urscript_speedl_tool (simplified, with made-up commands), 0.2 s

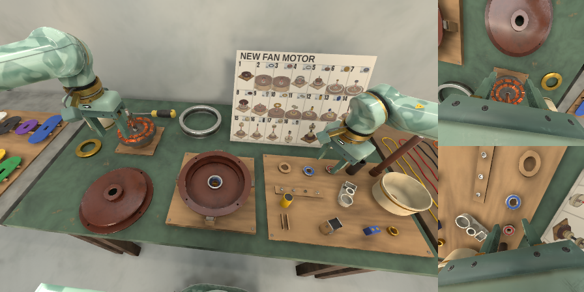R 328 444 307, -1 100 1, -44 -1 90, 46. L -292 355 347, 0 100 0, -100 0 10, 60. Base. Head 6 50. Camera 494, 0 77 64, 100 0 0

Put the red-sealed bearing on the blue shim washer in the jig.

right: speedl(in_tool([-0.117, -0.030, 0.021, 0.02, -0.01, 0.10]), a=5)
right: rq_move(149)
left: speedl(in_tool([0.000, 0.000, 0.000, 0.00, 0.00, 0.00]), a=5)
left: rq_move(116)
set_base([0.000, 0.000, 0.00])
set_head([0.00, 0.00])
